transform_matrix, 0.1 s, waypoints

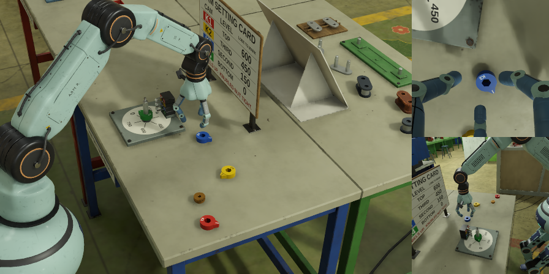R 557 35 77, -1 1 -100, 80 -60 -1, 57, tips 0 -37 147, 31 18 147, -32 18 147. Base. Camera -449 -1136 1194, 53 59 -61, 75 -67 0
matrix: 0.600 0.800 -0.007 0.557 0.800 -0.600 0.007 0.035 0.001 -0.010 -1.000 0.077; gripper: 0.057; thumb: 0.000 -0.037 0.147; index: 0.031 0.018 0.147; middle: -0.032 0.018 0.147
base: 0.000 0.000 0.000

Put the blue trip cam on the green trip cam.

matrix: 0.614 0.789 -0.005 0.566 0.789 -0.614 -0.005 0.013 -0.007 -0.001 -1.000 0.060; index: 0.032 0.018 0.147
